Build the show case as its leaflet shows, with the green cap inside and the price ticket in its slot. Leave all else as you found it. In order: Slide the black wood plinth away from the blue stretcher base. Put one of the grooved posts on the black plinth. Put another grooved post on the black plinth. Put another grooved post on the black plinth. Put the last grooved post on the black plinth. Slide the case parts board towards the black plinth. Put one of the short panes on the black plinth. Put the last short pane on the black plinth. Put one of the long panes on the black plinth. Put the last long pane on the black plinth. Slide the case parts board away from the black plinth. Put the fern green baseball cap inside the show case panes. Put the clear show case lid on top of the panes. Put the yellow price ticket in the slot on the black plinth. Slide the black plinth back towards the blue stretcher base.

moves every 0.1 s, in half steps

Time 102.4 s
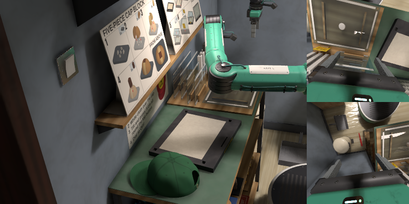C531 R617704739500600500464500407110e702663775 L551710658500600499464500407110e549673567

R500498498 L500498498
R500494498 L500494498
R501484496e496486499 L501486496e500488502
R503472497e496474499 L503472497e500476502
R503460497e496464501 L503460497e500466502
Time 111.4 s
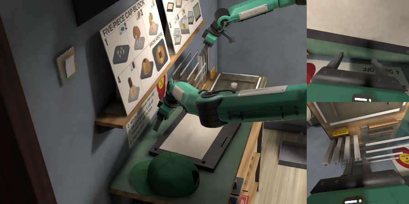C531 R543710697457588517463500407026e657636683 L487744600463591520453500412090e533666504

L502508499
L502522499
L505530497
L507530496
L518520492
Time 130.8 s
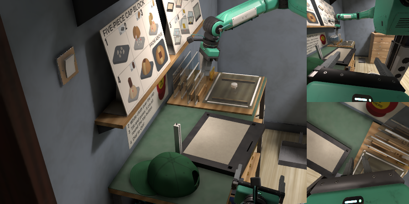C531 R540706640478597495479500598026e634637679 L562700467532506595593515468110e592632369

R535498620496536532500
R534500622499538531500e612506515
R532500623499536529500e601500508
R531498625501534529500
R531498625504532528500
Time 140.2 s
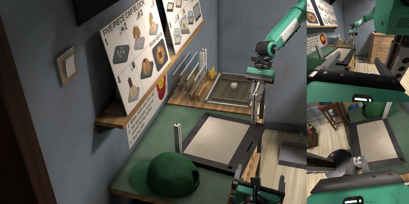C531 R585717591469574441412501547019e668646682 L562700467532506595593515468110e593632369

R502508500
R502508500
R502508500
R502508500
R502506500
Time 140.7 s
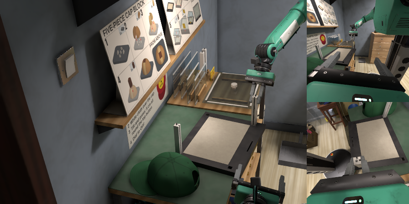C531 R585719591469574441412501547019e667647682 L562700467532506595593515468110e593632369

R502498500
hold
hold
hold
hold
hold
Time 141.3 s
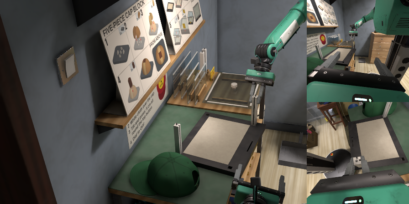C531 R585719591469575441412501547019e667647682 L562700467532506595593515468110e593632369

R502498500500500500514
hold
R502500500
hold
hold
R504496501
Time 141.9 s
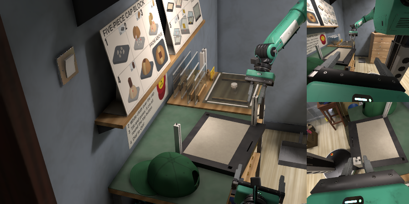C531 R585719591469575441412501547033e667647682 L562700467532506595593515468110e593632369

R507482506
R507464512500500500497
R508454518
R506452526500502500500
R497458547500508500500
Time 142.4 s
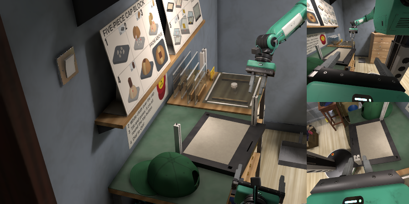C531 R586710595469575441412501548030e674643682 L562700467532506595593515468110e593632369

R485466568500514502500
R477472595500526502500
R470474616500536500500
R469482626500544500500
R469492626500550500500
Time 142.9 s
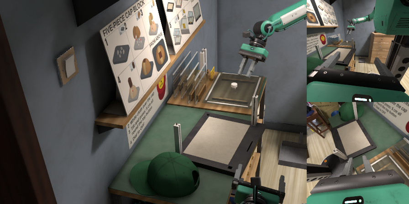C531 R578703625452575454431501573030e689640679 L562700467532506595593515468110e593632369

R468496630500554500500
R468496632500558502496
R467496634501560502500
R469496635502560500500
R469500635502560500500
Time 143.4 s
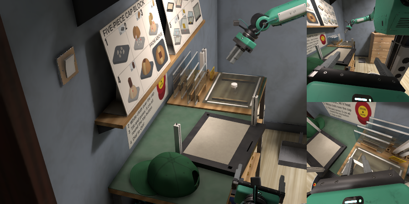C531 R569703660435575485478501598026e695639677 L562700467532506595593515468110e592632369

R470502633502560500500
R468504632502556500500
R468506632501552502500
R466510630501548502500
R468514624502542500500
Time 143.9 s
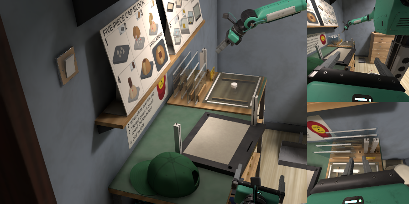C531 R560705696435574517526501597026e687640680 L562700467532506595593515468110e593632369

R467518609502530500500e441504512 Le502502500
R469520593502518500500e443502513
R474518566
R480518538
R487512519
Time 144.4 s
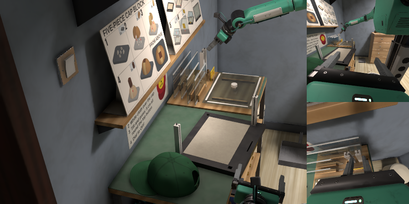C531 R552711715437574525537500593026e675642682 L562700467532506595593515468110e593633368

R493506511
hold
R499500498500502500500
hold
hold
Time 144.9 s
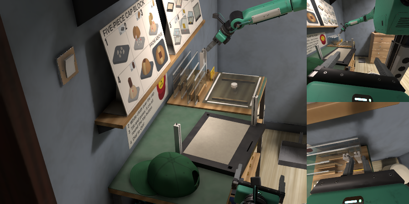C531 R551711716438574525537500593026e673642682 L562700467532506595593515468110e593633368

hold
hold
hold
R502496499
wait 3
R493506502
R486516505
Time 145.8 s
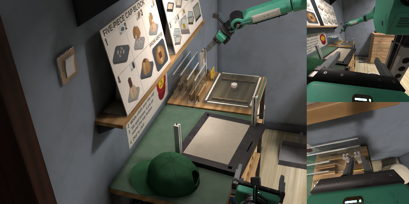C531 R551712716438574525537500593026e672642682 L562700467532506595593515468110e593633368

R480522505
R480522507
R484520506
R486516505
R493510504
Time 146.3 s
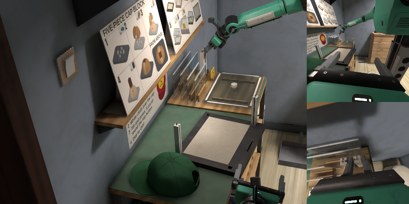C531 R546718718438574525537500593026e665644683 L562700467532506595593515468110e593633368

R496504501
hold
hold
R502498500500500500473
hold
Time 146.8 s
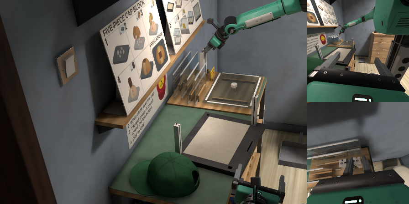C531 R545719718438574525537500593026e664645683 L562700467532506595593515468110e593633368

hold
hold
hold
hold
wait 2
R502484499
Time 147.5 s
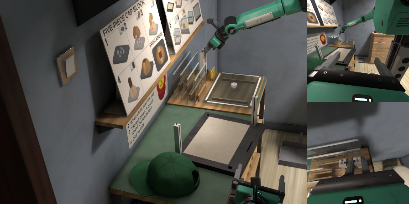C531 R545718718438574525537500593019e664645683 L562700467532506595593515468110e593633368

R502468499
R507456498
R512452495500496500500
R522444487500490500500
R532442477500484500500
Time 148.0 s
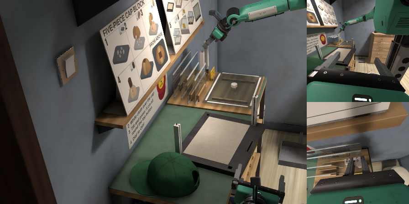C531 R548706717437574522533500594019e670642682 L562700467532506595593514468110e593633368

R539448460500478500500
R537456443500472500500
R527468424500466500500
R514478407500460500500
R501490387500452500500
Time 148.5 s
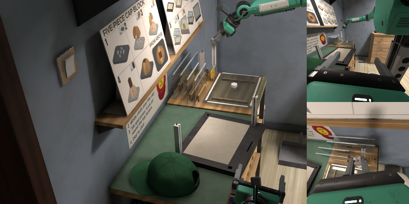C531 R555697698433574503503499600019e682640681 L562700467532506595593515468110e593633368

R488496372498444500500
R479502365498438500500
R475508364500436500500e456502510
R475512366500436500500e446504510
R475512366498436500500e434508509
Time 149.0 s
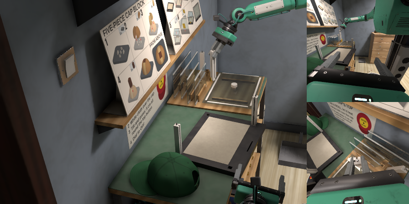C531 R550699663442575467449499586019e675641682 L562700467532506595593514468110e593633369

R477518367498438500500e426512507
R476520371500442500500e417510504
R475524375500448500500e409510501
R472524378500456500500e408516496 Le496498501
R473524392500468500500e417518492
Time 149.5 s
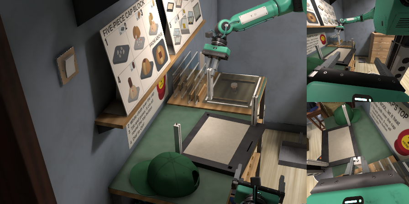C531 R543706629465575443415500553019e653644682 L562700467532506595593514468110e593633369

R476528412500482500500e429520489
R484528438498492501500e453518491
R491524463e470508495
R496516483500500500500e484504498
R500506492
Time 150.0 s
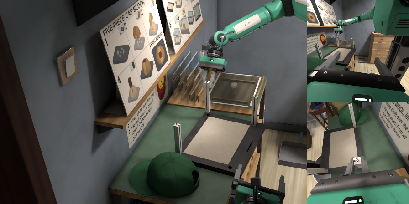C531 R539712616468574441412500547019e641647680 L562700467532506595593514468110e593633369

R500500498
R502502500
hold
R502498500
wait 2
R502500500
R502504499500500502500
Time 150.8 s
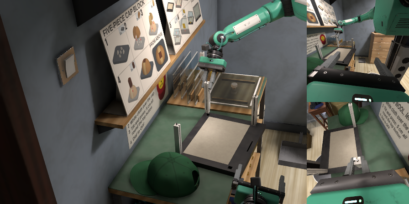C531 R539713616468574441412500547019e641647680 L562700467532506595593515468110e593633369

R502508499
R504508499
R504508501
R502508500
R502508500
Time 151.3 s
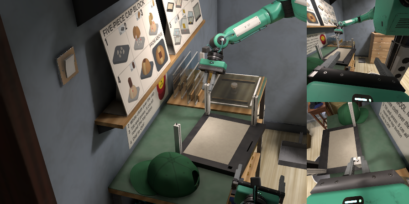C531 R539715616468574441412500547019e641649680 L562700467532506595593515468110e593633369

R502508499
R502508500
R502508500
R502508500
R502508500
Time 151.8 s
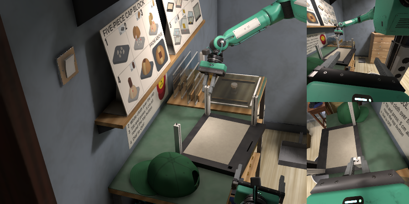C531 R539718616468574441412500547019e640650680 L562700467532506595593515468110e593633369

R502508500
R502506500
R502504500
hold
hold
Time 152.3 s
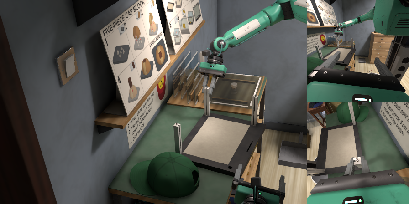C531 R539719616468574441412500547019e640650680 L562700466532506595593515468110e593633369

R502498500
hold
hold
hold
R502500500500500500514
hold
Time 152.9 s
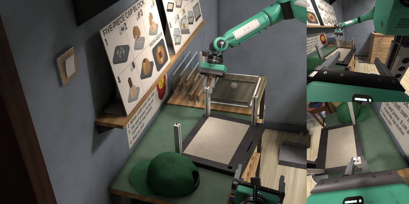C531 R539719616468574441412500547019e640650680 L562700467532506595593515468110e593633369

hold
hold
hold
hold
R505484505
R510470511
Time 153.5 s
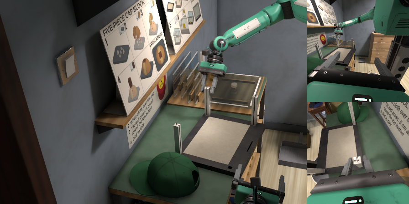C531 R539717617468574441412500547033e641650680 L562700467532506595593514468110e593633369

R513456515
R513450522500502500500
R510448533500508500500
R511452548500516500500
R513458573500530500500
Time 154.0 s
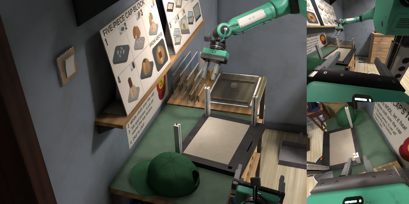C531 R541706624464574443415500553033e649645682 L562700467532506595593515468110e593633369

R516462594500544500500
R520472606500554500500
R519484608500560500500
R517494607500562500500
R518502603500562500500
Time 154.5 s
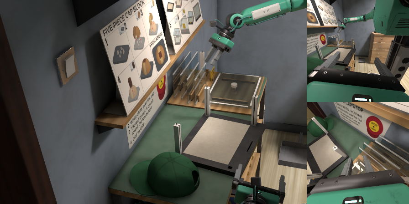C531 R546700655440574470456500590033e668642683 L562700467532506595593515468110e593633369

R518504603500562500500
R518504603500560500500
R520504606500560500500e523494499
R518506611502562500500e515492499
R517512615502560500500
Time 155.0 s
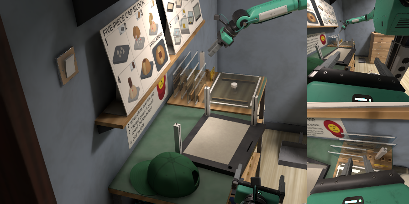C531 R550702684433574507511500599033e677640682 L562700467532506595593515468110e593633369

R515518617500554500500
R506524602500540500500
R497528580502526500500
R490528551
R487522528500504500500
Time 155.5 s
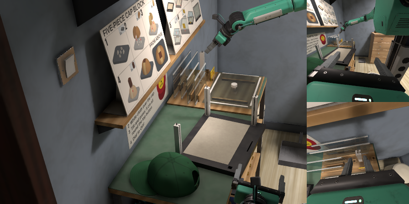C531 R549709705437574524536500593033e673642682 L562700467532506595593514468110e593633369

R491514512
R497506505
R500502502
hold
R500498498
hold
